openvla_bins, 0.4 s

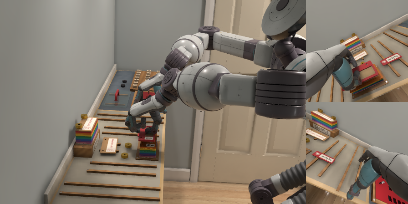R -20 32 1726, -4 98 21, -100 -5 4, 84, tips 21 -14 152, 21 128 153, 8 55 93. L -40 117 1423, -4 88 47, 100 6 -3, 7, tips 24 -38 133, 27 -75 135, 9 -55 79. Base. Camera 681, 4 -94 -35

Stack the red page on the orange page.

128 128 128 128 128 128 180 128 128 128 128 128 128 128 128 128 131 129 136 129 127 129 0 128 128 128 128 128 128 128 128 128 128 128 128
